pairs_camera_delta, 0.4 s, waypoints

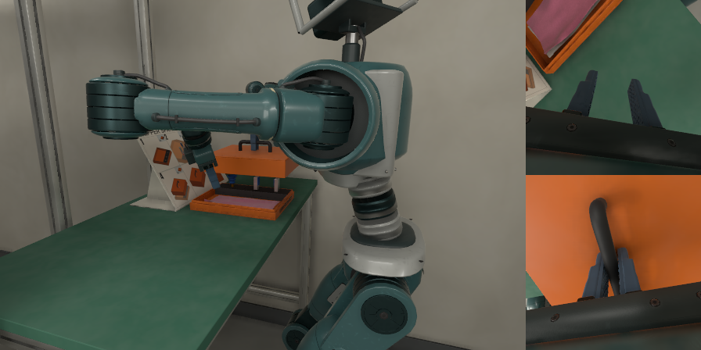R -30 -106 1261, -1 97 24, 33 -23 92, 13. L -134 10 912, 20 76 62, 31 56 -77, 40. Base. Camera 389, 0 -97 -24

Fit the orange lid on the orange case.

R: position x=-26 y=+28 z=-83 rotation rx=-0.3 ry=-0.3 rz=+0.0 grip=-13 | L: position x=+0 y=-1 z=+0 rotation rx=+0.1 ry=+0.0 rz=+0.0 | base forward=+0 left=+0 turn_left=+0.0
